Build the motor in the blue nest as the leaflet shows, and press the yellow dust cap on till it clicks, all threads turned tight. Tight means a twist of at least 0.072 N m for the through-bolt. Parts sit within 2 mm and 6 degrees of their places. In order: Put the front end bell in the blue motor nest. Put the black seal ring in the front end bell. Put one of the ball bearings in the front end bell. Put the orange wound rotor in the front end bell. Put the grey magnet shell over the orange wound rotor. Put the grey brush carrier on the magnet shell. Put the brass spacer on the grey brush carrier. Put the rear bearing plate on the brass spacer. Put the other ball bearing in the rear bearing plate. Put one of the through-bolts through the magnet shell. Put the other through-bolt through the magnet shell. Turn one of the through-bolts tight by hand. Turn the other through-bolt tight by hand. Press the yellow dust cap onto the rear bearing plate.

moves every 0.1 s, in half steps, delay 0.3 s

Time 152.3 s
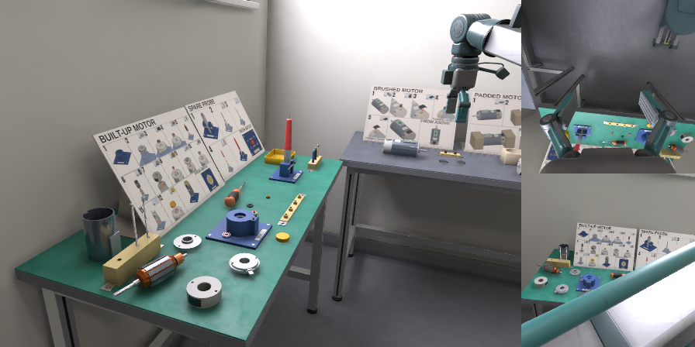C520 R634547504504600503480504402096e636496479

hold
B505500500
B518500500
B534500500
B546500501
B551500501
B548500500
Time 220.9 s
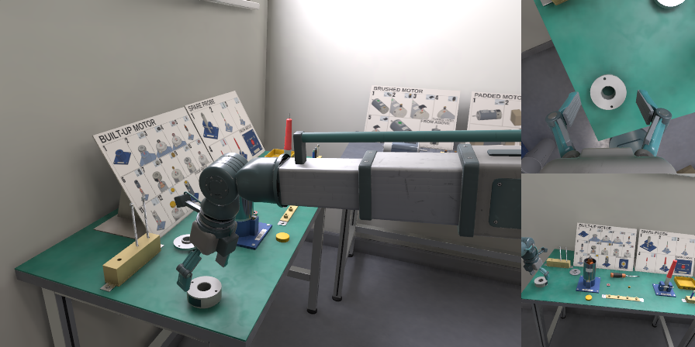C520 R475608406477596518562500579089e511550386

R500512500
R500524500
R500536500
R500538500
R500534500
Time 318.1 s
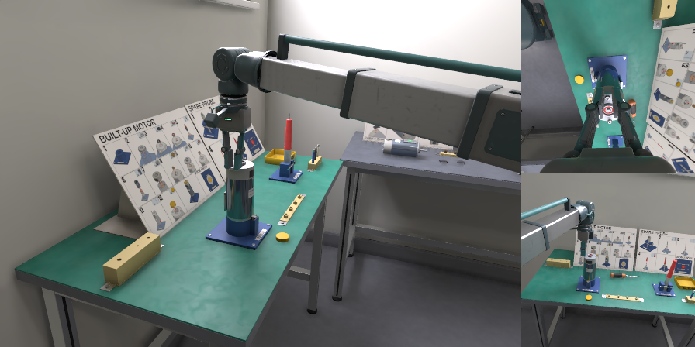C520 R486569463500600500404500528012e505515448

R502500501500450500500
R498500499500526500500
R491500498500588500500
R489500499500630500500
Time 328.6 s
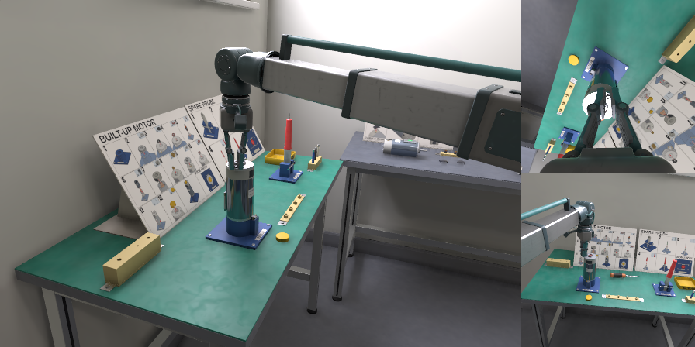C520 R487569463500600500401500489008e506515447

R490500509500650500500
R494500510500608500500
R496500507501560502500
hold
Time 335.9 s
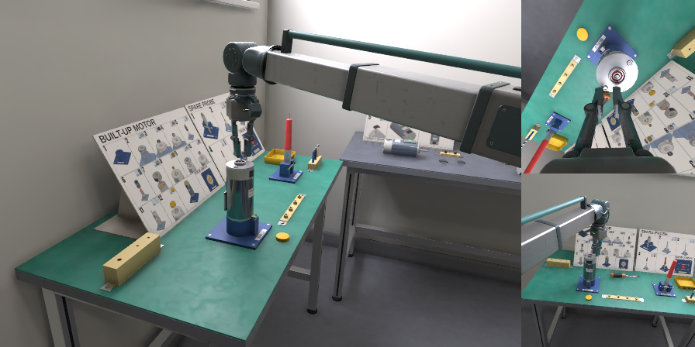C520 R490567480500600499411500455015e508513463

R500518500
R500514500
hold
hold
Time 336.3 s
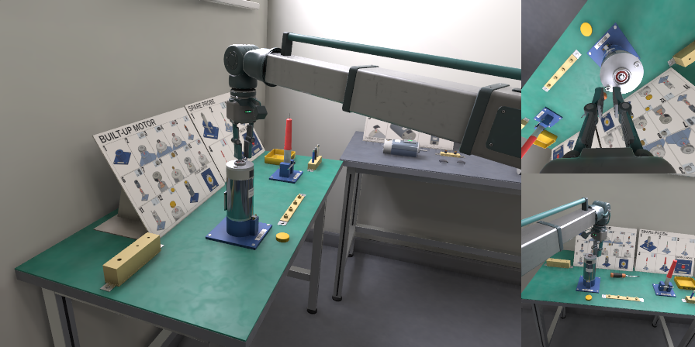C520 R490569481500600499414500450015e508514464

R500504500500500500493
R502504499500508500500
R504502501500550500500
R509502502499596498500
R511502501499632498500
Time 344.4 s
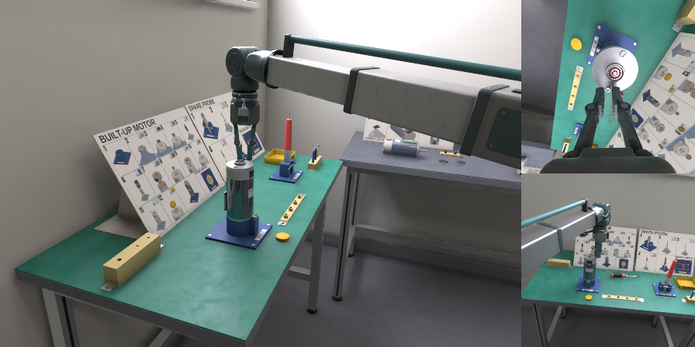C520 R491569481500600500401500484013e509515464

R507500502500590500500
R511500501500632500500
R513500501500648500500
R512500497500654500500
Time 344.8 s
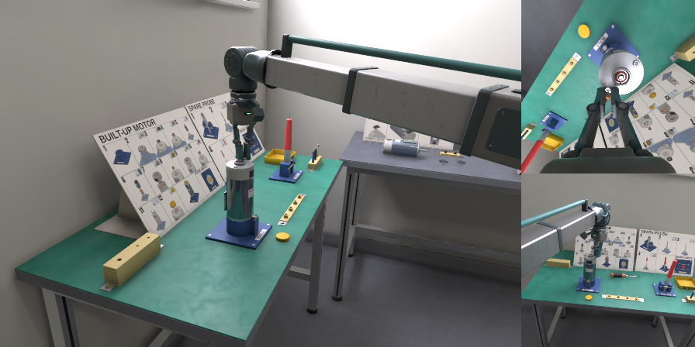C520 R491569481500600499407500462009e508515464

R511500495500656500500
R511500493499658498500
R506500492499640498504
R503500497499558498500
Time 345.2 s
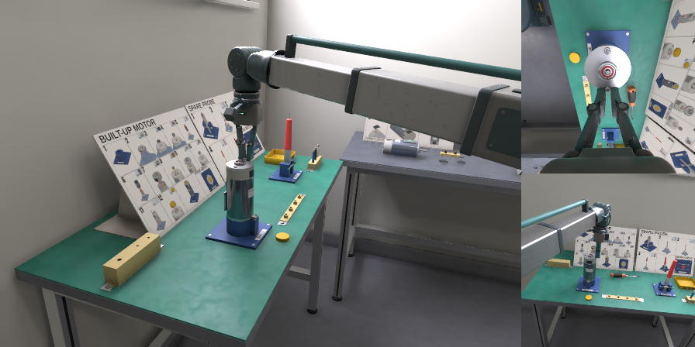C520 R493569481500600500409500542009e510515464

R497500503500464500500
R493500506500390500500
R491500506500358500500
R489500505500346500500
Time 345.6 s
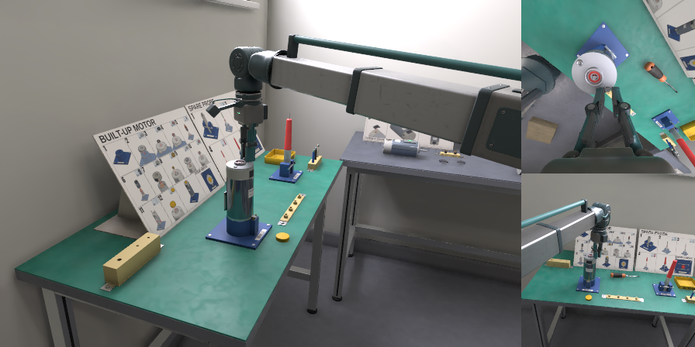C520 R494569480500600499450501587013e511515463

R488500503500344500500
R488500501501344502500
R489500499501352502495
R491500498500394500500
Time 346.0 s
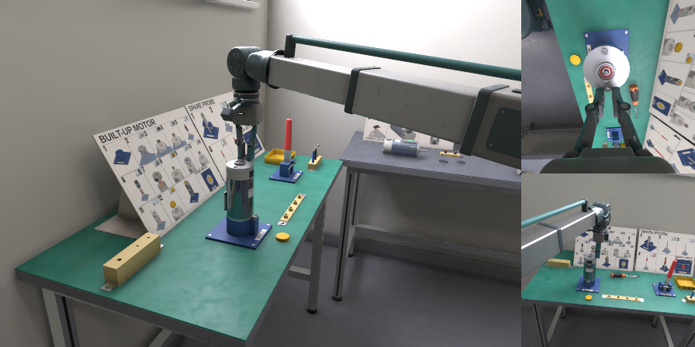C520 R492569481500600500404500527013e510515464

R496500499500450500500
R502500501500526500500
R507500502500588500500
R511500501500630500500
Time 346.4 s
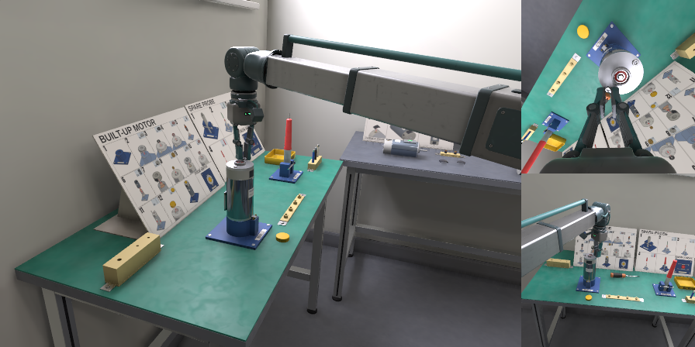C520 R491569481500600500411500455009e509515464

R513500501500648500500
R512500497500654500500
R511500495500656500500
R511500493500658500500
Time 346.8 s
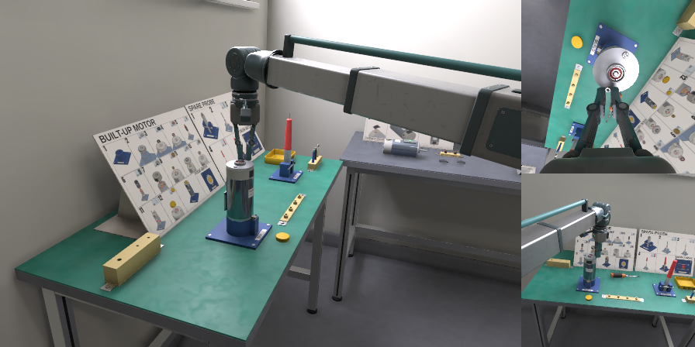C520 R492569481500600500401500511009e510515464

R506500492500642500504
R503500497500558500500
R497500503500462500500
R494500508500390500500
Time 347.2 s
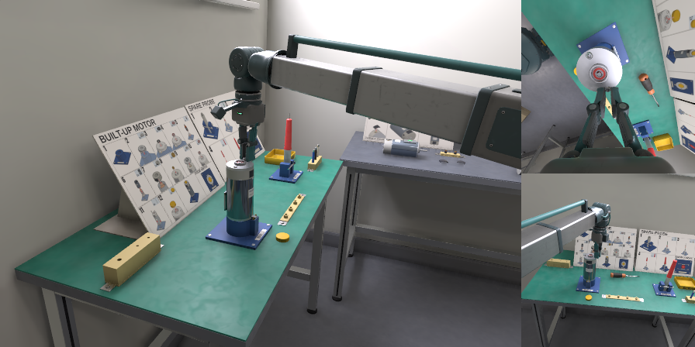C520 R494569480500600500444500583009e511515462

R492500508500358500500
R489500505500348500500
R488500503500344500500
R487500499500344500500
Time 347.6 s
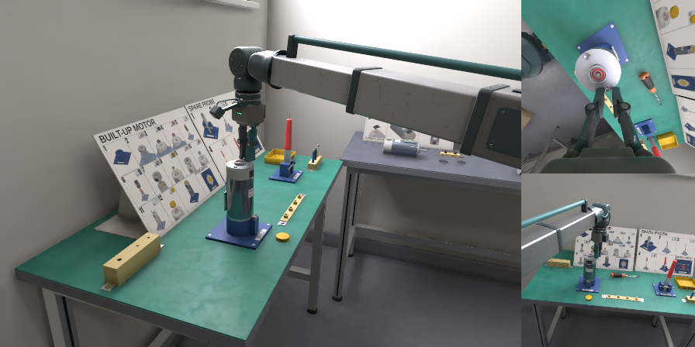C520 R493569481500600500424500565013e511515463

R489500499500352500495
R491500498500394500500
R496500499500448500500
R502500501500526500500
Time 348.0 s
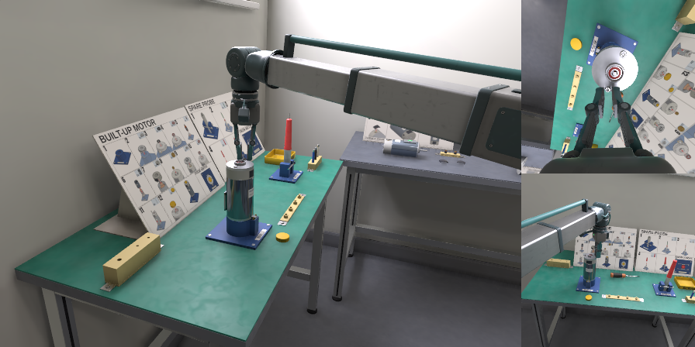C520 R491569481500600500401500484013e509515464

R507500502500590500500
R511500501500632500500
R512500499499648498500
R512500497499654498500
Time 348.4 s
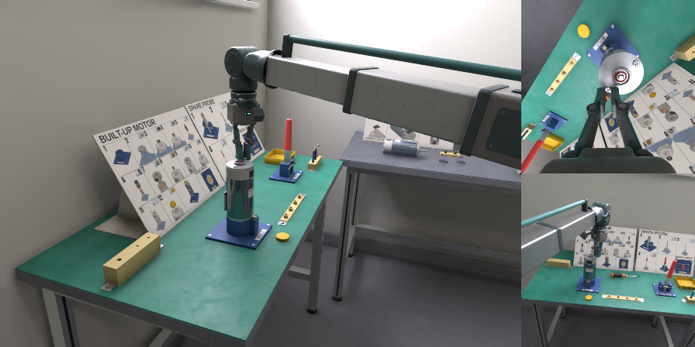C520 R491569481500600500407500462009e509515464

R511500495499656498500
R511500493500656500500
R506500492500640500504
R503500497500558500500
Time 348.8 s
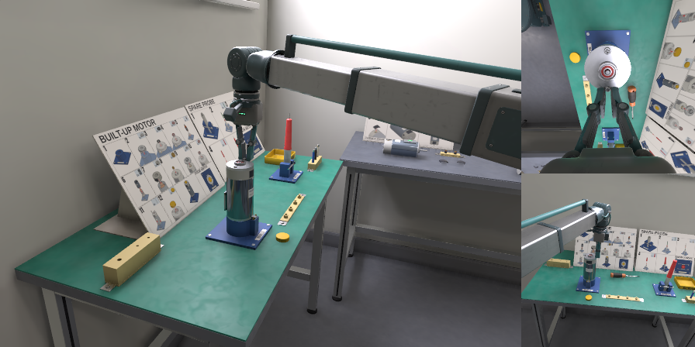C520 R493569481500600500410500543009e510515464

R497500503500464500500
R493500506500390500500
R491500506500358500500
R489500507500346500500
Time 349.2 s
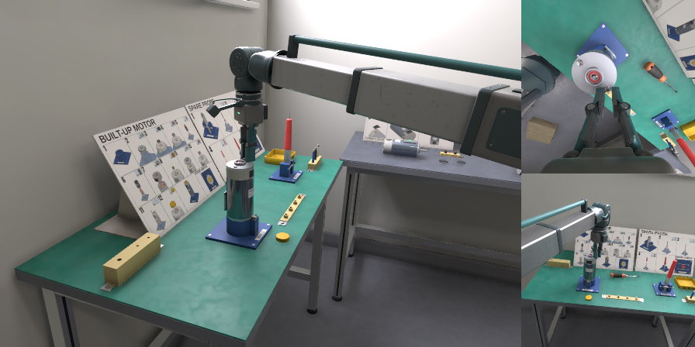C520 R494569480500600500450500587013e511515463

R488500503500344500500
R488500501500344500500
R489500499500352500495
R491500498500394500500
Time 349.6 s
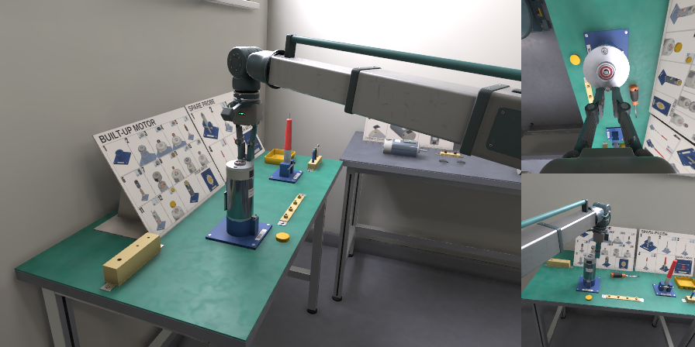C520 R492569481500600500404500527013e510515464

R496500499500450500500
R502500501500526500500
R507500502500588500500
R511500501500630500500
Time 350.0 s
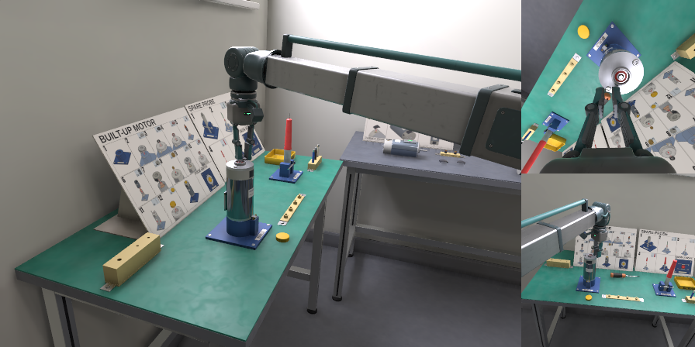C520 R491569481500600500411500455011e508515464

R512500499500648500500
R512500497500654500500
R511500495500656500500
R510500491500658500500
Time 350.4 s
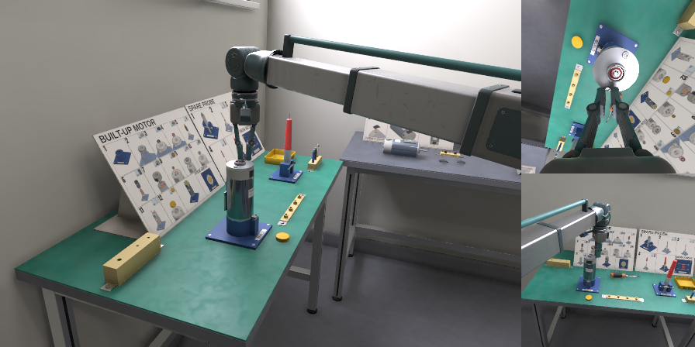C520 R492569481500600500401500511009e510515464

R508500490500650500500
R504500493500608500500
R501500496500560500500
hold
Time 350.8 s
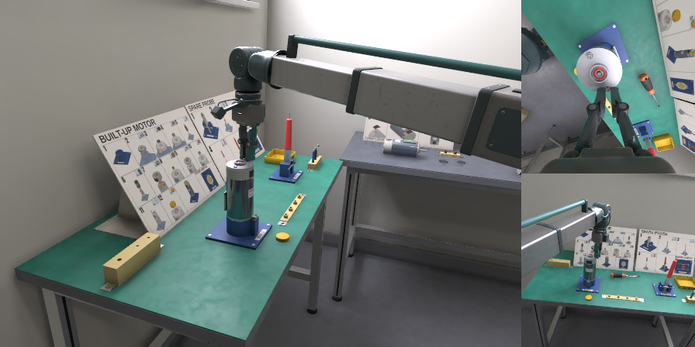C520 R494569480500600500436500577009e511515463

hold
hold
hold
R497500505500450500504
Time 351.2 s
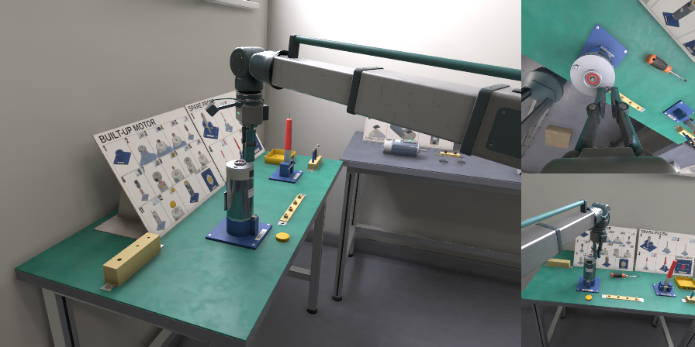C520 R494569480500600500468500595009e512515462

R494500508500400500500
R492500510500362500500
R490500509500348500500
R489500507500346500500
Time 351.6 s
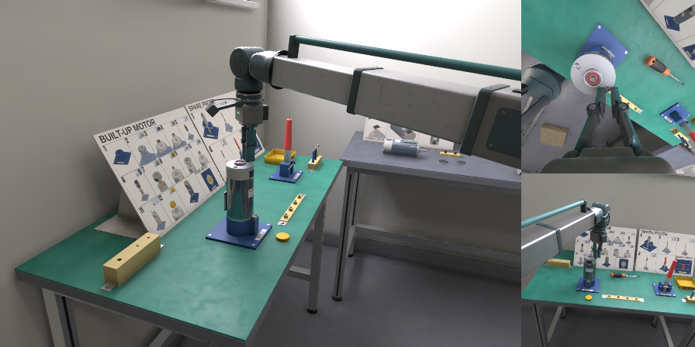C520 R494569480500600500457500590009e512515462

R488500503500344500500
R488500501500344500500
R489500499500352500495
R491500498500394500500
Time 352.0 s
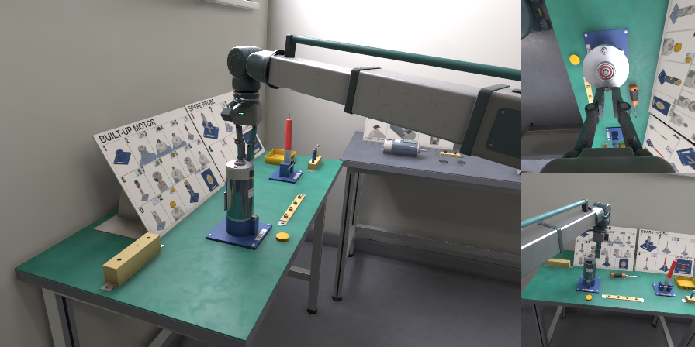C520 R492569481500600500401500517013e510515464

R496500499500448500500
R502500499500526500500
R507500502500588500500
R511500501500630500500
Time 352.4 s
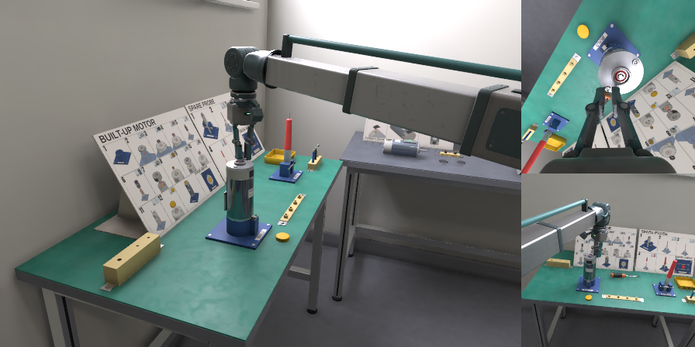C520 R490569481500600500411500455009e508515464

R512500499500648500500
R512500497500654500500
R511500493500658500500
R508500492500658500500
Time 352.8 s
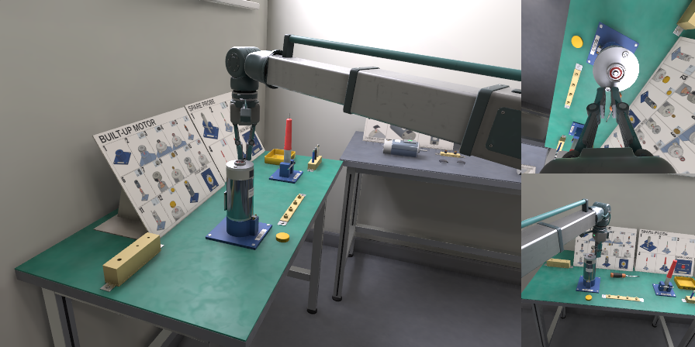C520 R492569481500600500400500500009e509515464

R506500490500642500504
R501500496500558500500
R497500503500462500500
R494500508500390500500
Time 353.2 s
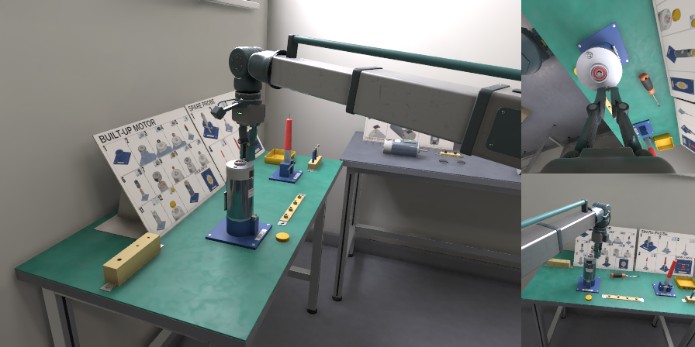C520 R494569480500600500436500577009e511515463

R492500508500358500500
R489500507500348500500
R488500503500344500500
R488500501500342500500
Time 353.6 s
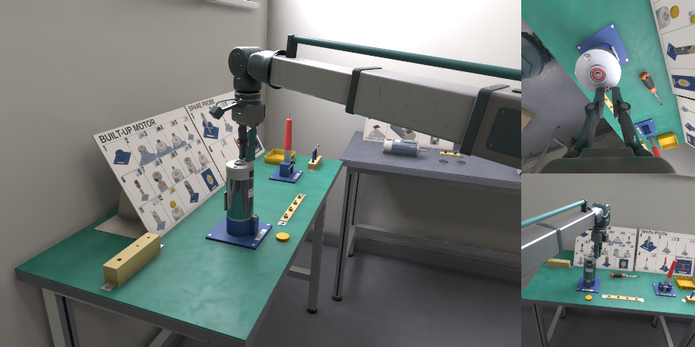C520 R493569481500600500424500566013e511515463

R489500499500350500495
R491500498500394500500
R496500499500450500500
R502500499500526500500
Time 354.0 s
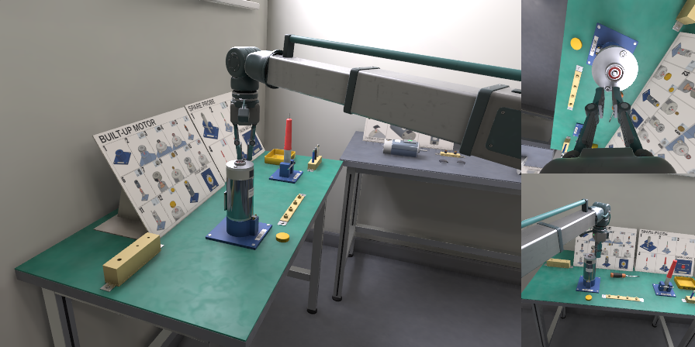C520 R491569481500600500401500483013e509515464

R507500502500590500500
R511500501500630500500
R512500499500648500500
R512500497500654500500
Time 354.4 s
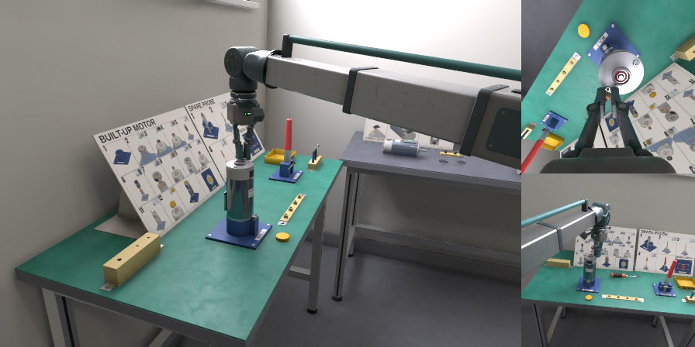C520 R491569481500600500407500462009e508515464

R511500495500656500500
R508500492500658500500
R506500492500642500504
R501500496500558500500
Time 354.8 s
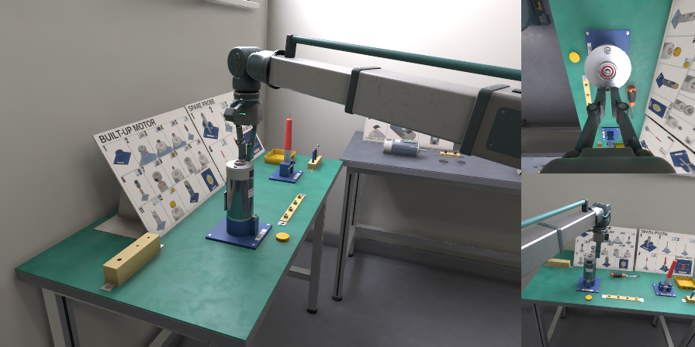C520 R493569481500600500415500552009e511515463

R497500503500462500500
R492500508498390501500
R492500508500358500500
R489500507500348500500
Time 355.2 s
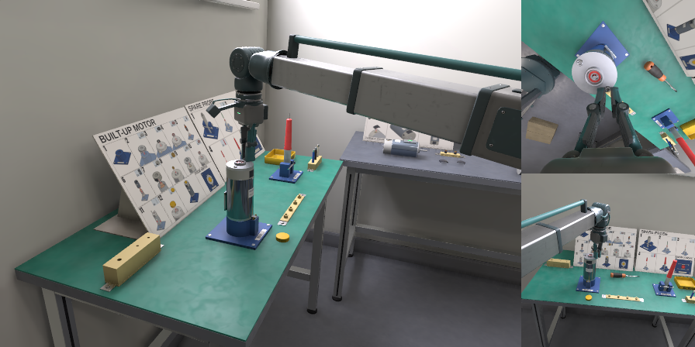C520 R494569480500600500450500587010e511515462

R488500503500344500500
R488500501500344500500
R489500499500352500495
R491500498500394500500
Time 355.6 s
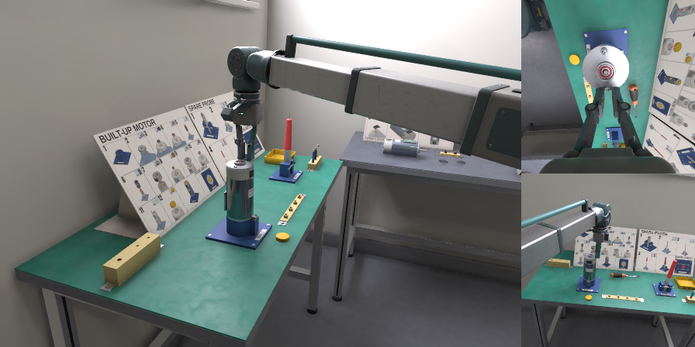C520 R492569481500600500401500517013e510515464

R495500497500448500500
R502500499500526500500
R507500502500588500500
R511500501500630500500
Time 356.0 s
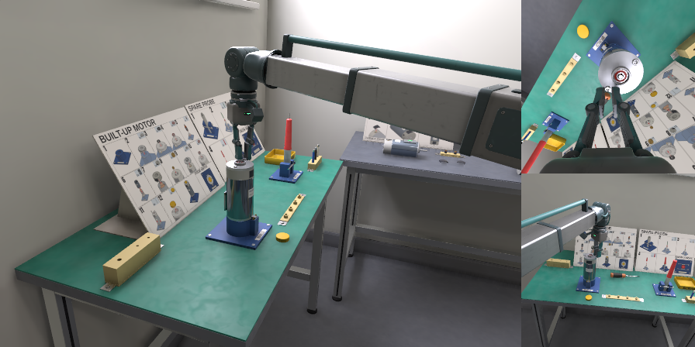C520 R490569481500600500412500453009e508515464

R512500499500648500500
R512500497500654500500
R511500493500658500500
R508500492500658500500
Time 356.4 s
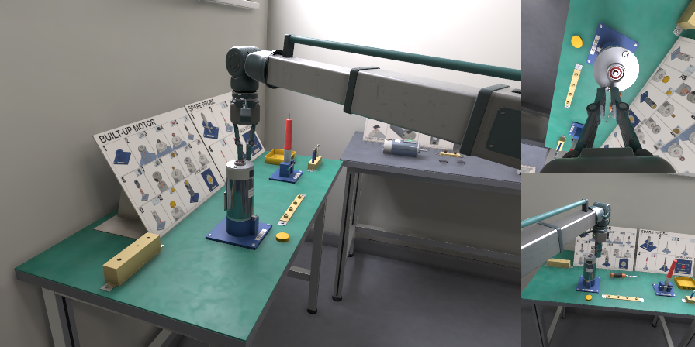C520 R492569481500600500400500500009e509515464

R506500490500642500504
R501500496500558500500
R497500503500462500500
R491500506498390501500
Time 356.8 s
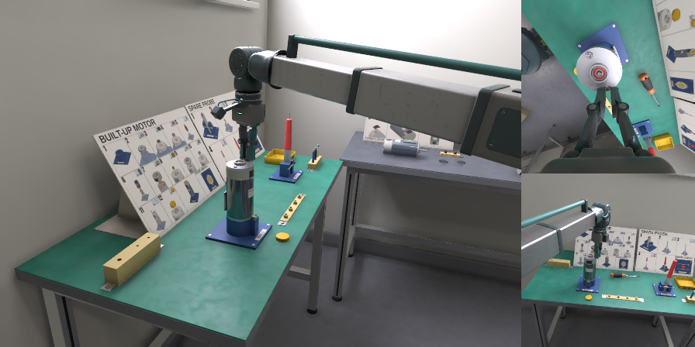C520 R494569481500600500436500577009e511515463

R492500508498358501500
R489500507500348500500
R489500505500344500500
R488500501500342500500
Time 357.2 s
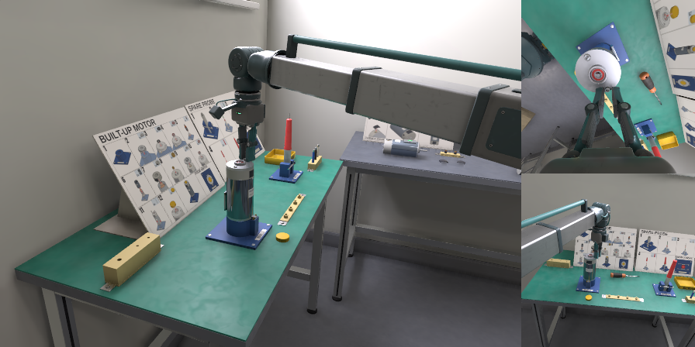C520 R493569481500600500425500566013e511515463

R489500499500350500495
R491500498500394500500
R496500499500450500500
R502500499500526500500
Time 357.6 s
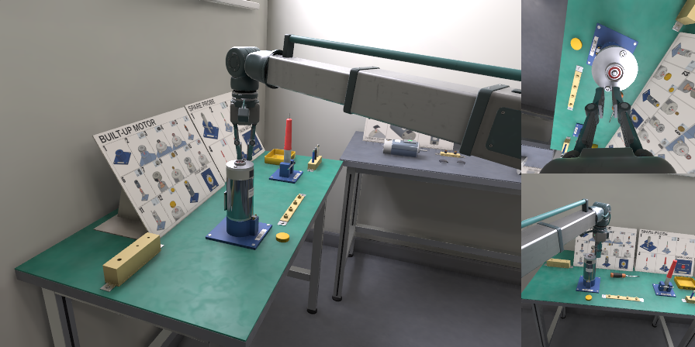C520 R491569481500600500401500484013e509515464

R507500502500590500500
R511500501500630500500
R512500499500648500500
R512500497500654500500
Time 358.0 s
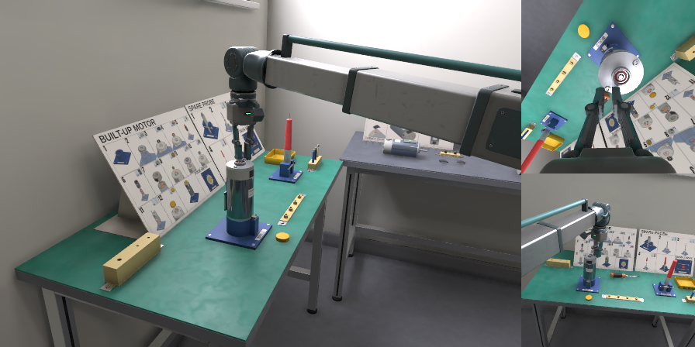C520 R491569481500600500407500462011e508515464

R511500495500656500500
R508500492500656500500
R506500490500648500500
R504500493499608498500
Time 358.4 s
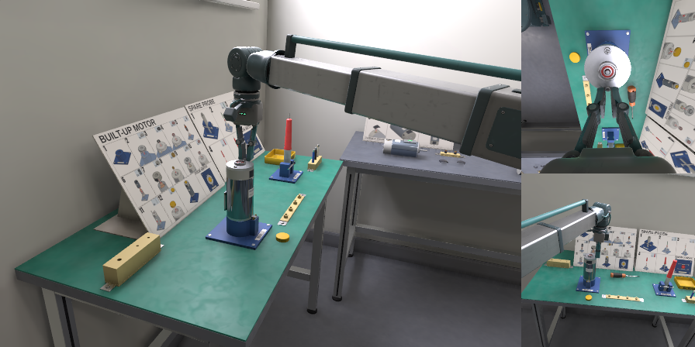C520 R493569481500600500409500542009e510515464

R501500496500560500500
R499500498500524500500
hold
R498500501
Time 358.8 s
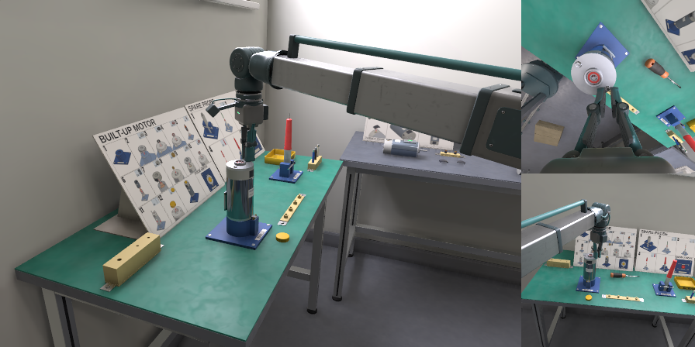C520 R494569480500600500463500593009e512515462

hold
R497500503500474500504
R495500505500426500500
R494500508500382500500
